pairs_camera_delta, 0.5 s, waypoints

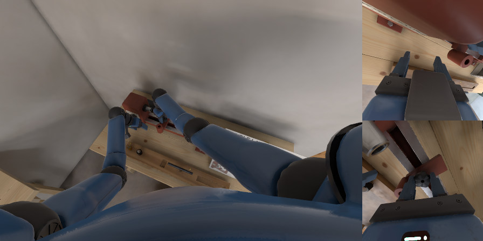R -109 -13 957, 0 50 87, 70 -62 36, 39. L -252 45 943, 28 34 90, 95 -1 -30, 64. Base. Camera 1718, 0 -50 -86

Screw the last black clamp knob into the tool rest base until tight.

R: position x=+1 y=+0 z=-1 rotation rx=+0.0 ry=-0.2 rz=-0.3 grip=+12 | L: position x=+0 y=+0 z=+0 rotation rx=+0.0 ry=+0.1 rz=+0.4 | base forward=+0 left=+0 turn_left=+0.0
